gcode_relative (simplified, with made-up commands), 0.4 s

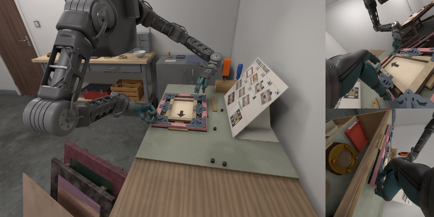R 194 -108 882, 74 -28 -61, 34 94 -1, 0, tips 18 35 106, 19 53 108, 6 44 68, -10 41 60. L 415 123 956, -16 -37 -92, 36 84 -40, 96, tips 15 13 123, 23 -104 125, 7 -107 125, -10 -40 66. Base. Camera 397 -801 1392, -19 83 -52, 98 20 -5

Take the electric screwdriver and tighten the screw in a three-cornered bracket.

T1 G91 G1 X0.0 Y0.0 Z0.0 A0.0 B0.0 C0.0 S6.4
T1 M100 (thumb) 0.2 -1.1 0.3
T1 M100 (index) -1.0 7.0 0.0
T1 M100 (middle) 0.0 0.0 3.9
T1 M100 (ring) 0.0 -1.0 4.3
